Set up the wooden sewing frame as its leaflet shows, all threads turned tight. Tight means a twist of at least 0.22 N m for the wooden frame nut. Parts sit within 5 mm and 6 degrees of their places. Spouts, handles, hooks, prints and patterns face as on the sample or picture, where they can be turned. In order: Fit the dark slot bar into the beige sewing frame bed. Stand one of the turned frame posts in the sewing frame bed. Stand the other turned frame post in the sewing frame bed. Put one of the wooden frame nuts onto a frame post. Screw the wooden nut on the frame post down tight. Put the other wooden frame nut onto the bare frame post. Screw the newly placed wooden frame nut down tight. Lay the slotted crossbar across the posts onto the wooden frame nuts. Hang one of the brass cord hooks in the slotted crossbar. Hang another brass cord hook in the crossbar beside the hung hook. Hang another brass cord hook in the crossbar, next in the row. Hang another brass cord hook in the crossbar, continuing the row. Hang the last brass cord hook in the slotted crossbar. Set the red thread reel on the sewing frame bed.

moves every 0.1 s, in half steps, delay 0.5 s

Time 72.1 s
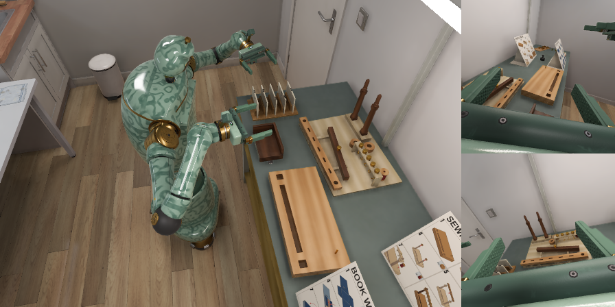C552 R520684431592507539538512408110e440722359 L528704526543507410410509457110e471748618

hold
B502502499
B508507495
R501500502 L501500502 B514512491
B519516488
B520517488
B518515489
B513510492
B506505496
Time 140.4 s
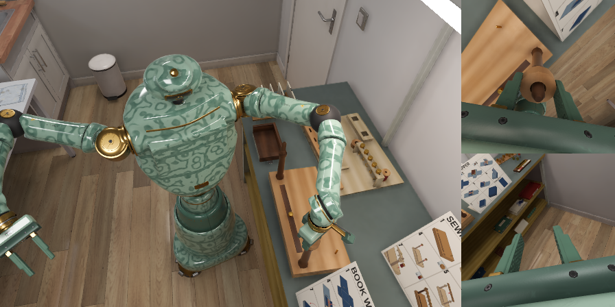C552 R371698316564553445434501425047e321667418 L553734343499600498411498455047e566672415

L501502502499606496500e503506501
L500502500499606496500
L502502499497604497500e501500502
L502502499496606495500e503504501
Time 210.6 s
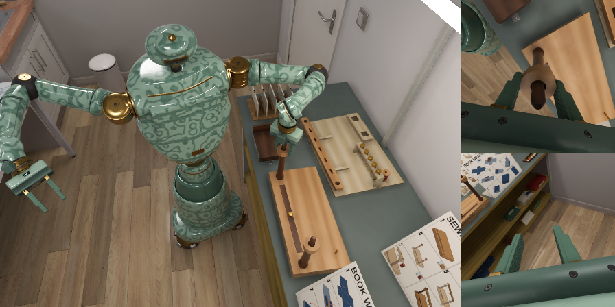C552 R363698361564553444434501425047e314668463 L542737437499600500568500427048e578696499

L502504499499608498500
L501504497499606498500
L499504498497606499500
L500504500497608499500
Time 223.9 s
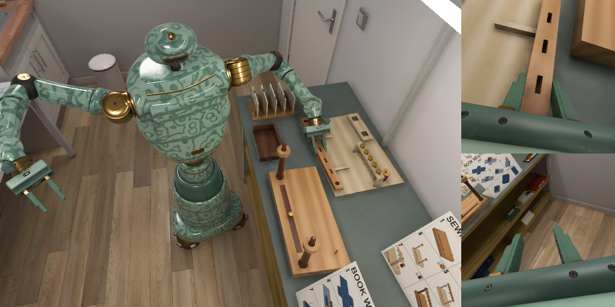C552 R363698361564553444434501425047e314668463 L593786472515569429402501480036e543721564

L466424440500502500500e525484486
L465424438500504500500e529488480
L465426436
L466426434498502501500
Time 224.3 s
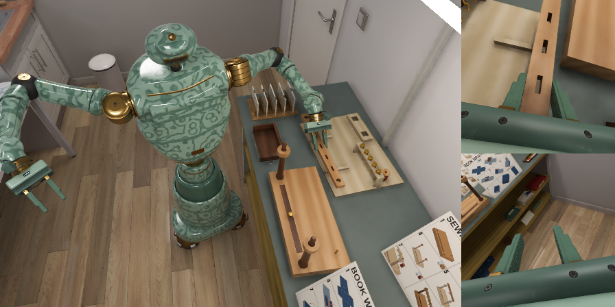C552 R363698361564553444434501425047e314668463 L590771466514569429402500481036e545716565

L464428435498504501500
L463430433
L463434431e549480444
L460436430499502498500
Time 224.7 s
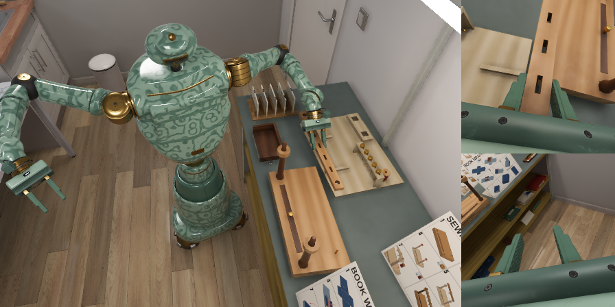C552 R363698361564553444434501425047e314668463 L583757454513569429402501482036e552712561

L459440428499504498500
L458442426
L460446423498502501500
L456450420498504501500
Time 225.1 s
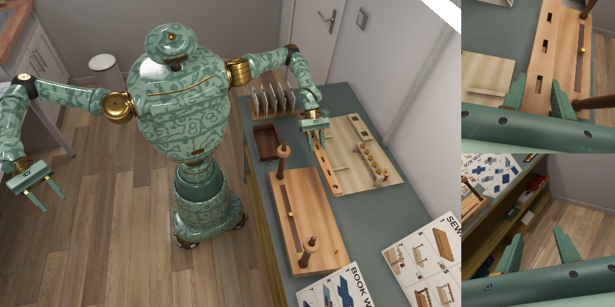C552 R363698361564553444434501425047e314668463 L575742439512569429401500484036e562707550

L456456419
L456460419500502500500
L455464417e505436397
L454468415498504501500e497440403
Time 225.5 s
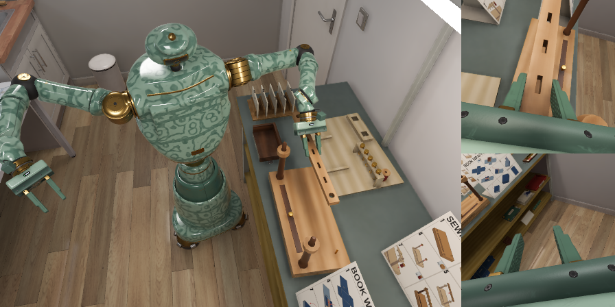C552 R363698361564553444434501425047e314668463 L565728420511569428401501486036e573695533

L457478422e489452410
L463488433499502498500
L476502456499502498500
L489514478
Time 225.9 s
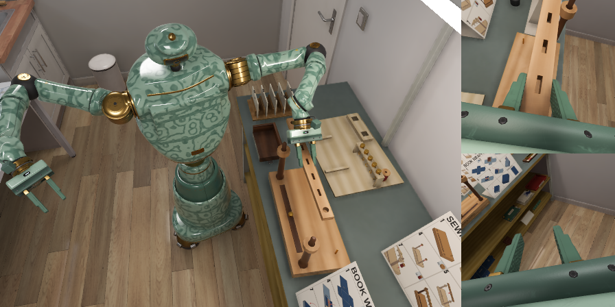C552 R363698361563553444434501425047e314668463 L556721404510570429401501487036e577680510

L498512494
hold
hold
L500498500
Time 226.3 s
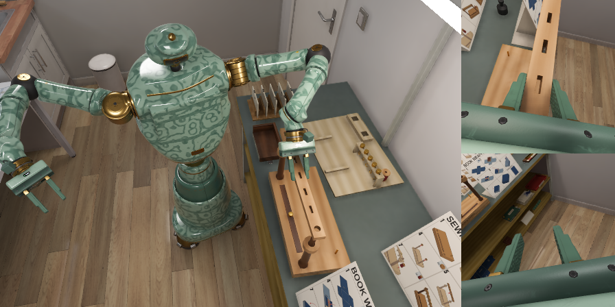C552 R363698361564553444434501425047e314668463 L547719388509569428401501489036e574672493

hold
L501504502
L501510502
L500514500
L500516500
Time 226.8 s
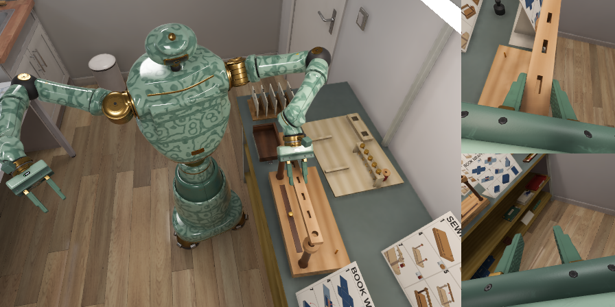C552 R363698361564553444434501425047e314668463 L547720388509569428401501489036e574673492

L501516502
L501514502
hold
hold
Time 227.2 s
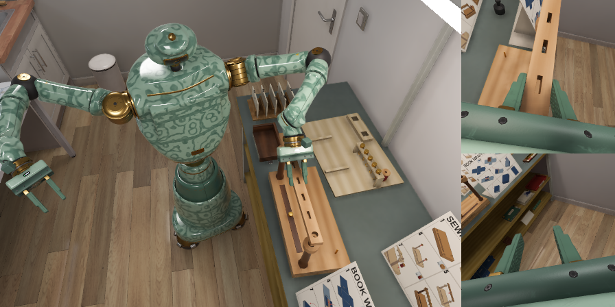C552 R363698361564553444434501425047e314668463 L547723388509569428401501489036e574673492

hold
hold
L500516500
L500534500
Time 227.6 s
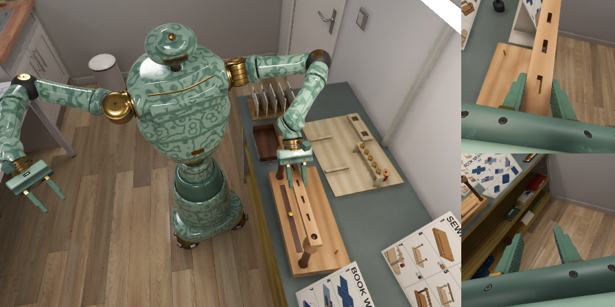C552 R363698361564553444434501425047e314668463 L547726388509569428401501489036e575675491

L500536500
L499530503500500500526
L499518503
hold
hold
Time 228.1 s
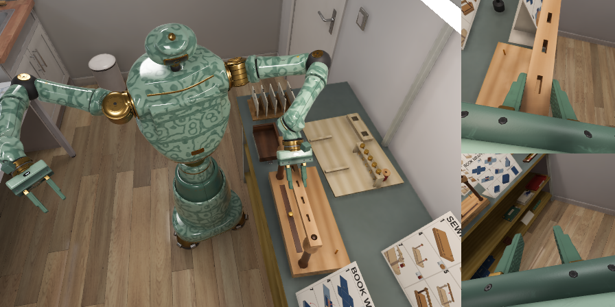C552 R363698361564553444434501425047e314668463 L547729388509569428401501489036e575677490

hold
hold
L499482509
L498466518e499480520
